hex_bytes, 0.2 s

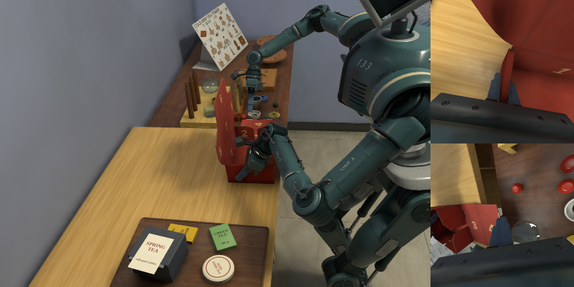R 63 837 1427, -18 84 -51, 8 53 84, 0. L -2 848 1011, -56 82 11, 17 -2 99, 9. Base. Camera 878, -6 57 82, 100 10 0

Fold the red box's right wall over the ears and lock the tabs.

7D188D96185B7F07EFFC3800800800800800800EE5800800800
